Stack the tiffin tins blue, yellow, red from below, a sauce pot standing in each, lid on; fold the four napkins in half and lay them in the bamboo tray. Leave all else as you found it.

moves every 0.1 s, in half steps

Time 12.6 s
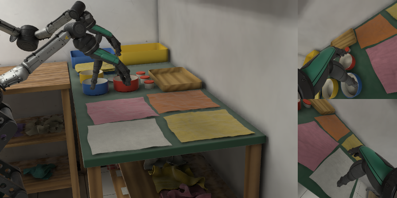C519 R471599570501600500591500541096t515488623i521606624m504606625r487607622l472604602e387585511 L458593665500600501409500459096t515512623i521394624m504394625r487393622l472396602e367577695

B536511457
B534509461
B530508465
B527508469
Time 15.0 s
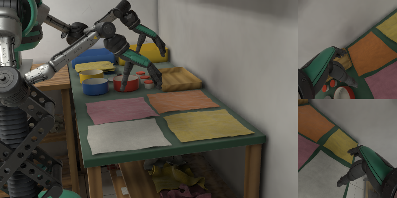C519 R496599561500600499598500522096t515488623i521606624m504606625r487607622l472604602e402585521 L502594657499600501402500478096t515512623i521394624m504394625r487393622l472396602e419577705

hold
hold
hold
hold
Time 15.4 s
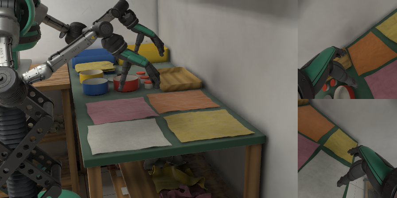C519 R495599561501600500598499522096t515488623i521606624m504606625r487607622l472604602e402585521 L501593657500600501402500478096t515512623i521394624m504394625r487393622l472396602e418577705

Lt500503499i500496498m500499499
Lt499510495i500489494m500492496r500496498l500498499
Lt499517490i500483489m500488492r500492495l499493495
Lt501519487i500478485m500481487r500483489l499487490
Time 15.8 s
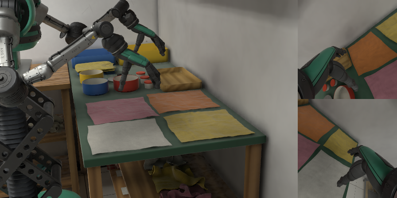C519 R495599561501600500598499522096t515488623i521606624m504606625r487607622l472604602e402585521 L501593657500600501402500478096t514522618i521386621m504387621r487390620l472394601e418577705

Lt502515488i500485487m500486489r500481486l499485487
Lt500508492m500490492l498486486
Lt500504496i500497496m500494495r500493494
Lt497501498r500497497
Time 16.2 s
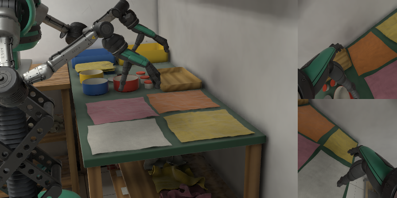C519 R495599561501600500598500522096t515488623i521606624m504606625r487607622l472604602e402585521 L501593657500600501402500478096t515536607i521371608m504372610r487371606l470378588e418577705

L497500500t500500499m500498499l499497496
L487502505500496500500
L471508514500490500500t501500500r500500501l500498497
L449512523500484500500t500497503i500502502m500501501
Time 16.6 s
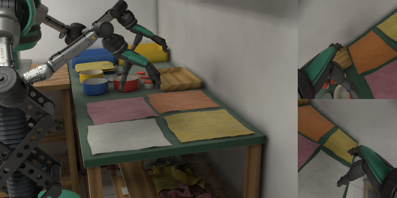C519 R495599561501600500598500522096t515488623i521606624m504606625r487607622l472604602e402585521 L498594658500600501403500475096t515536606i521370607m504370609r487370605l470378587e417578706

L432516530500478500500t500499502m500502501r500501501l500499498
L424520534500476500500t500498502i500501501
L421520535500474500500t500500501i500501501m500502501r500502501l500499498
L422520533499474502500t500499501
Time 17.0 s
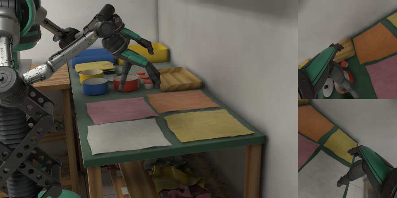C519 R495599561501600500598500522096t515488623i521606624m504606625r487607622l472604602e402585521 L483598665501600501409501459096t515534608i521372608m504372610r487371606l471379588e407584712

L424520534499476502500m500501501r500502502l500498498
L424520534500476503500t500497502i500501501r500501501e452516530
L422520533502474501500t500499501m500501501r500501501l500499499
L422520533502474501500t500498502r500501501e454504534
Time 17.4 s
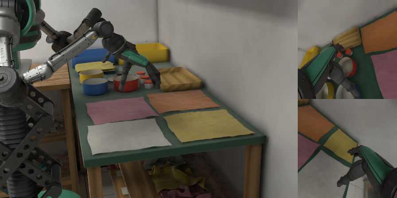C519 R495598561501600500598499522096t515488623i521606624m504606625r487607622l472604602e402584521 L468602672501600500417501444096t515532610i521373610m504373611r487372607l470378587e397588718

L424520532500476500500t500500501i500501501m500501501r500502501l500501501e473462569
L425520533499476502500t500499501e491422592
L426522536500476503500t500495503i500503502m500501501r500501501l500501501e495412587
L427528534500476503500t500500499i500501500m500499500e483436562
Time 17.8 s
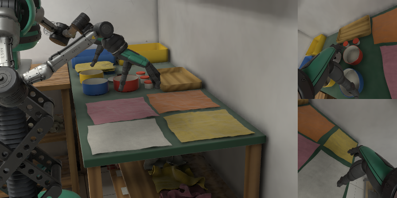C519 R495599561501600500598500522096t515488623i521606624m504606625r487607622l472604602e402585521 L452606678501600500428501430096t515531612i521375611m504374612r487374608l470379588e393577733

L431536532499478502500t500497502i500502502m500501501e468464541
L443540526499482502500t500502499i500499500m500501500e464486526
L456540520500486503500t500497502i500502501m500502501
L468534517500490503500t500502499i501500500m500501501
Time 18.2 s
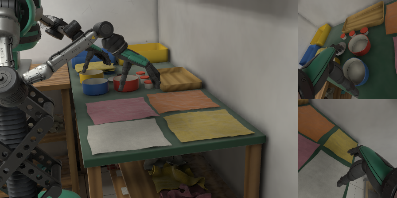C519 R495599561501600500598499522096t515488623i521606624m504606625r487607622l472604602e402585521 L440614684501600500438500421096t515529612i521376612m504375612r488374609l470379588e386572740

L477526511499492502500t500502499i501500500
L488514506500496500500i500499499
hold
Li499500500
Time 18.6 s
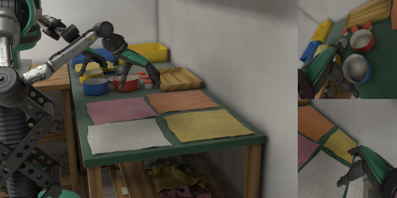C519 R495599561501600500598499522096t515488623i521606624m504606625r487607622l472604602e402585521 L437618685500600500441500419096t515531612i521376611m504375613r488374609l470379588e383573741

hold
L500500500
L500510500
L501522498
L504538498
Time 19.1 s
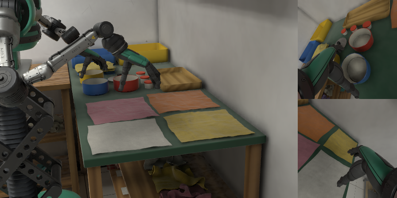C519 R495599561501600500598499522096t515488623i521606624m504606625r487607622l472604602e402585521 L437621685500600500441500419096t515531612i521376612m504375613r488374609l470379588e382573740

L505550496
L505550496
L504542498500498500500
L503532500
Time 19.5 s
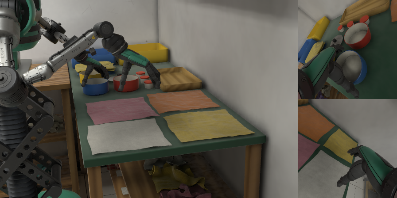C519 R495599561501600500598500522096t515488623i521606624m504606625r487607622l472604602e402585521 L438630685500600500442500419096t515531612i521376612m504375613r488374609l470379588e382577738

L501522498
L501512498
hold
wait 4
L497500500
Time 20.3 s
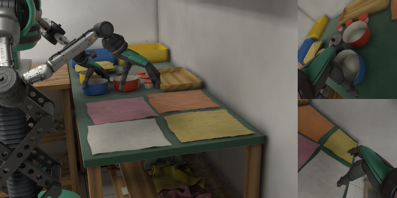C519 R495599561501600500598500522096t515488623i521606624m504606625r487607622l472604602e402585521 L438633685500600500442500419096t515531612i521376612m504375613r488374609l470379588e381578738

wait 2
L500498500
hold
Lt500498502i500501502m500502502r500503502l501501501
Lt500492505i500507506m500508506r500508506l501505506
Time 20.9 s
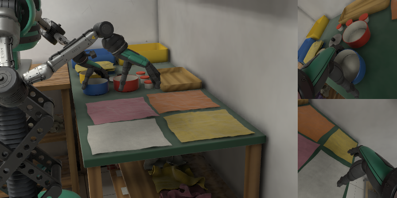C519 R495599561501600500598500522096t515488623i521606624m504606625r487607622l472604602e402585521 L438633685500600500442500419096t515531612i521376612m504376613r488375609l471379589e381578738

Lt500488508i500512509m500512509r500512509l501509509
Lt500492505i500515509m500512508r500512508l501510509
Lt500503498i500504502m500513507r500512507l501511509
Lt501502497i500507503m500500499r500505503l500506504
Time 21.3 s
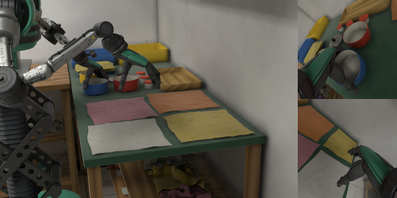C519 R495599561501600500598499522096t515488623i521606624m504606625r487607622l472604602e402585521 L438632685500600500442500419096t515526616i521383618m504387623r488389619l472391599e381577738

Lt500497500i500506502
Lt500494503i500504502
Lt499493504i500504502m500502501r500502501l500501501
Li500505503m500504502r500503501
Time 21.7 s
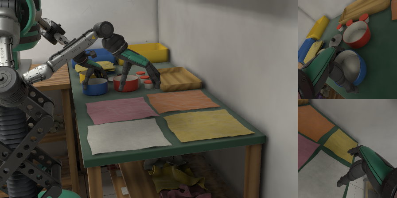C519 R495599561501600500598500522096t515488623i521606624m504606625r487607622l472604602e402585521 L438632685500600500442500419096t515523617i521385619m504386621r487390620l472394601e381577738

Lt500495502i500507504m500505503l500503502
Lt500495502i500509504m500505502r500503501
L498498499499502502500t500494502i499511504
L498494499499504502500t500494502m500504501
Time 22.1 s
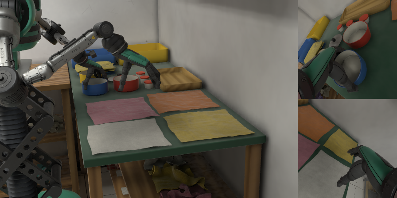C519 R495599561501600500598499522096t515488623i521606624m504606625r487607622l472604602e402585521 L438632685500600501441501419096t515520618i521385620m504389623r487392621l472397603e381577738

L500486500499506502500t499493502i499510504m500504501r501503501
L500478500500508500500t499492503m500504501e503484510
L500476500500508500500t498491503i499510504m500505501r501503501
L500478500500506500500
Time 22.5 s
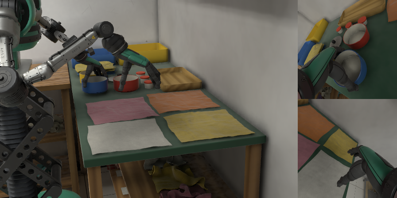C519 R495598561501600500598499522096t515488623i521606624m504606625r487607622l472604602e402585521 L438629685500600500437500422096t516519619i521385620m504389623r487392621l472397603e382575739

L502484501499504502500t497490503i499513505m501506501r501505501
L500488500
L500494500500502500500
hold
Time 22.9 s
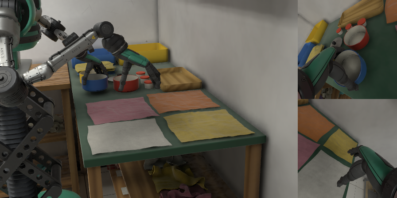C519 R495599561501600500598500522096t515488623i521606624m504606625r487607622l472604602e402585521 L438626685499600500436499423096t516518620i521385619m504388623r487392621l472397603e381574740

L500498500t496491502i499512505m501508502
hold
L500496500
L503484500500502500500t496492501i499514505
L506468502498504499500
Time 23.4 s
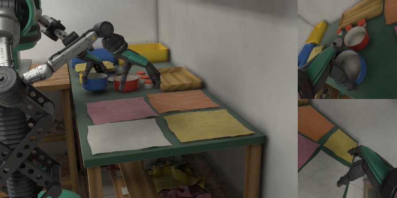C519 R495599561501600500598500522096t515488623i521606624m504606625r487607622l472604602e402585521 L438624685499600500435500424096t515518619i522385620m504389623r487392621l472397603e382574740

L513450506498506499500
L518438513500508500500
L530444526501508498500
L540460543501508498500
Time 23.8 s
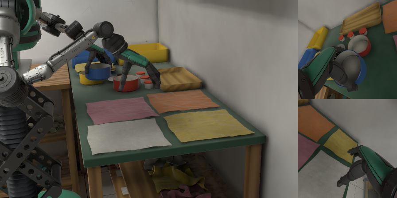C519 R495599561501600500598499522096t515488623i521606624m504606625r487607622l472604602e402585521 L443614689500600500431500428096t515518619i522386620m504389624r487392621l472397603e382569743

L546476557500506500500e485458524
L546482562500506500500t497493502i498511504r502506502e484456523
L541488566
L536494570500500500500
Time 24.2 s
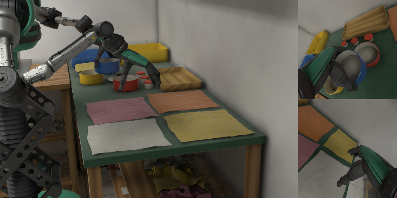C519 R495599561501600500598500522096t515488623i521606624m504606625r487607622l472604602e402585521 L452611702500600500428500430096t515519619i521386620m504389624r488392621l472397603e378561748

L532498572500498500500
L531498574501496498500i498510504m500507501r501507502
L531498574
L531498574500498500500
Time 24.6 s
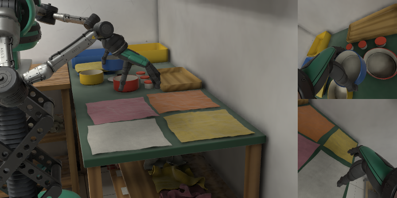C519 R495599561501600500598499522096t515488623i521606624m504606625r487607622l472604602e402585521 L459611717500600500430500429096t515519619i521386620m504389624r487393621l472397603e373556750

L531498574500496500500
L530498572
L530498572
L531498574501498498500
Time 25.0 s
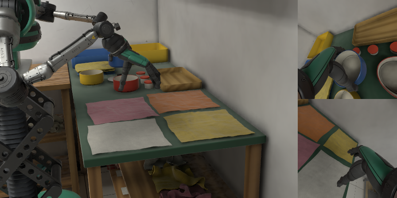C519 R495599561501600500598499522096t515488623i521606624m504606625r487607622l472604602e402585521 L465611732500600499431499428096t515519619i521386620m504389624r487393621l472397603e371553751

L531500574501496498500
L531500574501494498500
L528502574500494500500
L527504573500494500500
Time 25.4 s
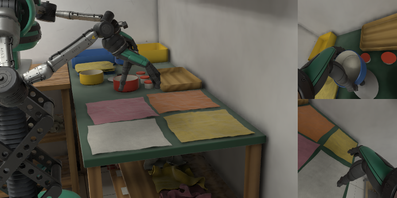C519 R495599561501600500598500522096t515488623i521606624m504606625r487607622l472604602e402585521 L472611748500600499434499425096t515519619i521386620m504389624r487393621l472397603e372553751

L527506573501494498500
L527504573501494498500e517500497
L527504573500494500500e522500496
L527504576500494500500
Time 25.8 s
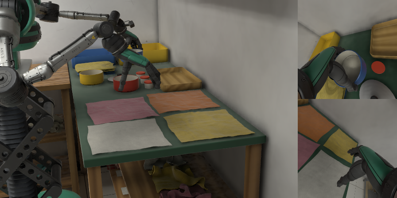C519 R495599561501600500598500522096t515488623i521606624m504606625r487607622l472604602e402585521 L478613763500600499437499422096t515519619i521386620m504389624r487393621l472397603e376554750

L528506574501494498500
L528504574501494498500
L527504573503494500500
L525508569503494500500
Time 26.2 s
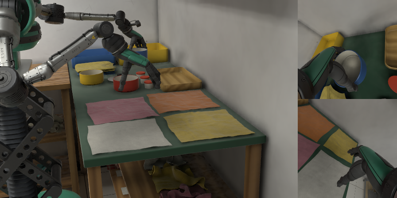C519 R495599561501600500598499522096t515488623i521606624m504606625r487607622l472604602e402585521 L483614779500600500440499420096t515519619i521386620m504389624r487393621l472397603e383556748

L519524553
L513544534500498500500
L506554516
L502554504
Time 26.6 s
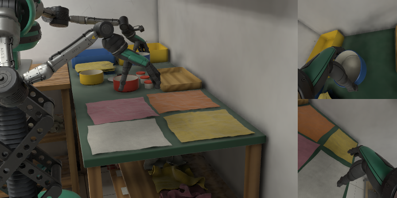C519 R495599561501600500598500522096t515488623i521606624m504606625r487607622l472604602e402585521 L486623785500600499441499419096t515519619i521386620m504389624r487393621l472397603e389559745

L498546499
L500532497t497493502i498509504r502508502
L498516499
L500506500
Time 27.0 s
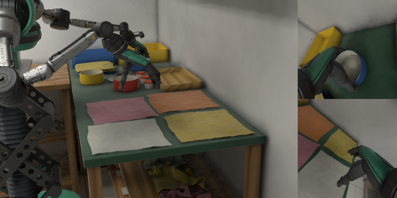C519 R495599561501600500598500522096t515488623i521606624m504606625r487607622l472604602e402585521 L485630785500600500441499419096t514519619i521384620m504390624r487393622l472397603e391562743

hold
hold
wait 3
L500502500
L500504500
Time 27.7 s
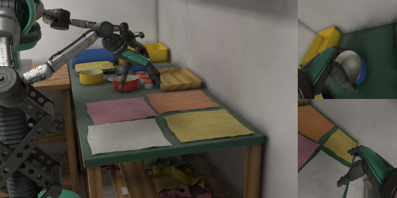C519 R495599561501600500598500522096t515488623i521606624m504606625r487607622l472604602e402585521 L486630785500600500441500419096t514519619i521384620m504390624r487393622l472397603e391562743

L498506499
L498506499
L500506500
L500504500
